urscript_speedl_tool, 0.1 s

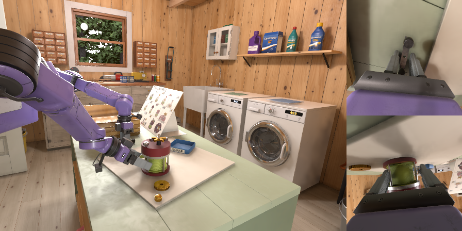R -103 342 681, 70 56 44, -54 0 84, 80. L -229 382 934, 0 100 0, 59 0 -81, 29. Base. Camera 394, 1 23 97, 100 -4 0

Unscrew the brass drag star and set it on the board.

speedl(in_tool([0.000, 0.000, 0.000, 0.00, 0.00, 0.00]), a=5) # right
rq_move(63) # right
speedl(in_tool([0.003, 0.035, -0.145, 0.00, 0.00, 0.40]), a=5) # left
rq_move(175) # left
set_base([0.000, 0.000, 0.00])
